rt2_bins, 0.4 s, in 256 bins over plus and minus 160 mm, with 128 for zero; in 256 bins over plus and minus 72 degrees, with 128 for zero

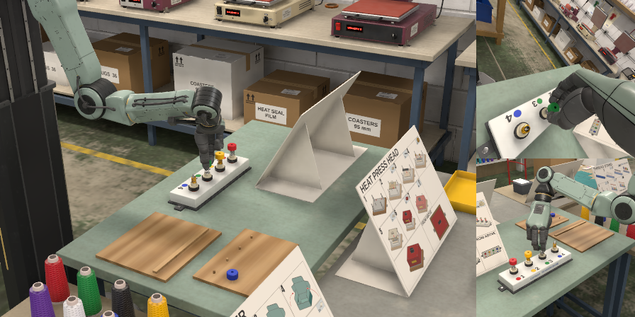R 463 196 99, 0 0 -100, -54 84 0, 19, tips 20 37 149, 31 76 150, 8 76 150, -14 48 77. Base. Camera 1587 -1248 988, -52 74 -43, 82 57 -2

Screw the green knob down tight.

0 127 128 128 128 128 80 245 128 125 129 128 130 128 128 129 128 128 129 125 128 128 128
